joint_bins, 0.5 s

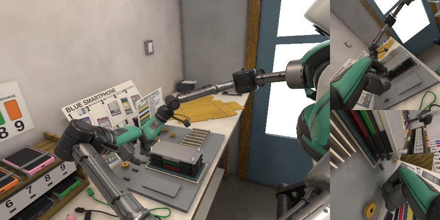R joints 81 25 -86 69 80 -40 -55, 660 -33 27, 53 -13 -84, 8 99 -10, 0, tips 21 43 81, 18 45 124, 7 44 74, -10 40 66, -22 39 60. L joints 54 47 -28 84 111 -90 -64, 505 201 166, 0 -35 -94, 1 94 -35, 17, tips 15 -31 125, 23 -63 125, 6 -63 125, -10 -41 66, -21 -39 59. Torso joints 258. Base. Camera 198 558 494, 47 -79 -38, -87 -48 -9

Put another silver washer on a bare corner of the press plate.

127 128 133 125 142 117 124 0 128 128 128 128 128 128 128 128 128 128 128 128 128 128 128 128 128 128 128 128 128 128 45 128 128 128 128 128 128 128 128 128 128 128 128 128 128 128 128 128 128 128
